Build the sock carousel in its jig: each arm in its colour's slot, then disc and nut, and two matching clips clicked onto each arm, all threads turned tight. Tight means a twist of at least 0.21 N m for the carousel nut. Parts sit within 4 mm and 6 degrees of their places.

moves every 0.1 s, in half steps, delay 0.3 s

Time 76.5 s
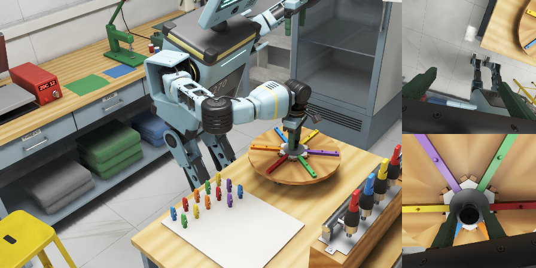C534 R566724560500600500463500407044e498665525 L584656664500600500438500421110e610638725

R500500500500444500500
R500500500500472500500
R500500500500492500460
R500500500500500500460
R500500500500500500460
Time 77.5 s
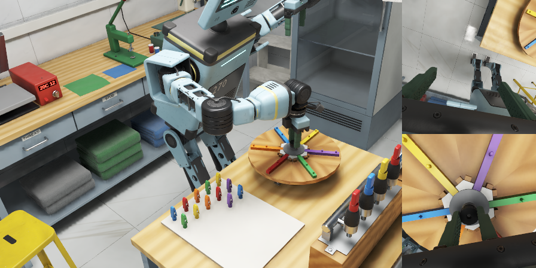C534 R567723560500600500528500404029e498666525 L584656664500600500438500421110e610638725

R500500500500614500500
R500500500500612500500e500494500
R500500500500614500500
R500500500498614501500
R500500500498614501500
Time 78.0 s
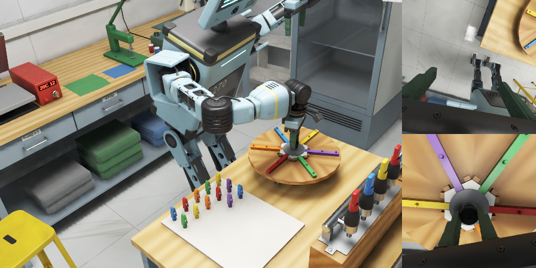C534 R567723560500600500437500423029e498664525 L584656664500600500438500421110e610638725

R500500500498614501500
R500502500500612500500e501492502
R500502500500614500500
R500502500498614501500
R500500500498614501500
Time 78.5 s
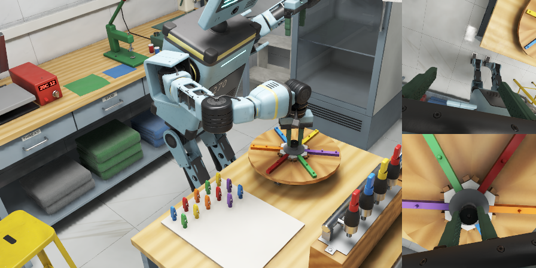C534 R567723560500600500402500519029e498663525 L584656664500600500438500421110e610638725

R500502500498614501500
R500502500501614502500e503492503
R500502500501612502500
R500502500498612501500
R500502500498614501500
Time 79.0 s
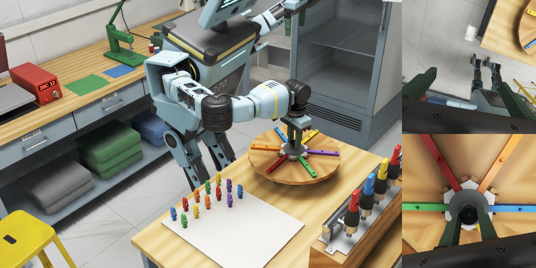C534 R567723560501600500470500595029e498662525 L584656664500600500438500421110e610638725

R500502500501614502500
R500502500501612502500e504492502
R500502500498612501500
R500502500498614501500
R500500500501614502500
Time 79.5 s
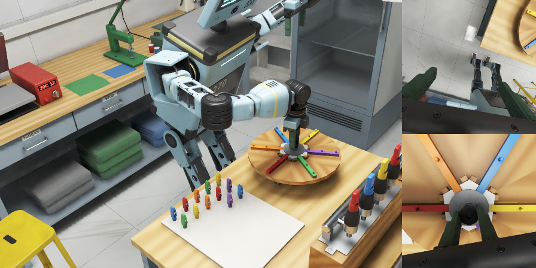C534 R567724560501600500569500572029e498661525 L584656664500600500438500421110e610638725

R500500500501614502500
R500500500498614501500e503490503
R500502500498608501500
R500500500500586500500
R500500500501556502500
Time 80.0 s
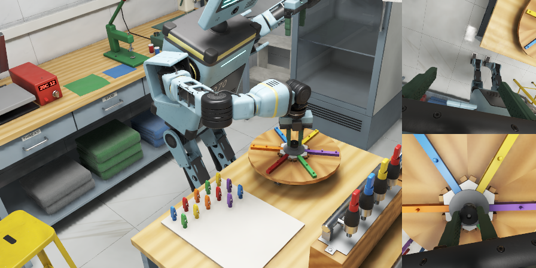C534 R567724560500600500596500473029e499659526 L584656664500600500438500421110e610638725

R500500500501528502500
hold
hold
R500500500500500500515
hold
